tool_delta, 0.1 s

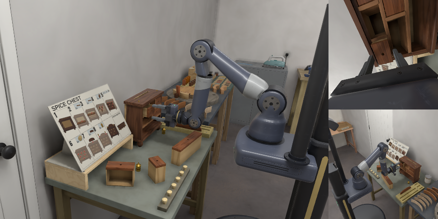R -25 487 1271, -93 0 38, 0 100 1, 56. Base. Camera 685, 2 35 94, 100 -5 0

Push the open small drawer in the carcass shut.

R500500500500500500467 B500500500
